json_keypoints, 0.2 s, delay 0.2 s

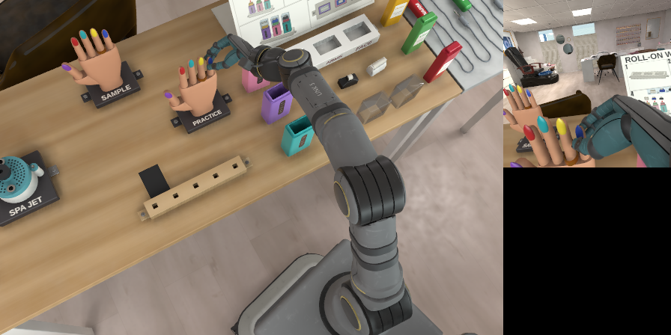R 637 -118 196, 47 64 -60, 81 -58 1, 9, tips 13 27 105, 18 48 106, 3 49 106. Base. Camera 177 239 1061, 24 -27 -93, -69 -73 3
{"arm": {"points": [580.2, -195.2, 268.4, 624.7, -109.4, 195.9, 648.3, -126.3, 196.1], "thumb": [13.0, 27.2, 104.6], "index": [17.6, 48.4, 105.6], "middle": [3.3, 49.2, 105.7]}, "base": [0.0, 0.0, 0.000]}

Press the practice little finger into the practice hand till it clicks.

{"arm": {"points": [578.4, -195.1, 259.8, 626.6, -111.8, 187.4, 642.8, -123.5, 187.5], "thumb": [17.4, 59.8, 88.3], "index": [16.0, 26.2, 95.0], "middle": [4.3, 36.5, 99.1]}, "base": [-0.1, 0.0, 0.000]}
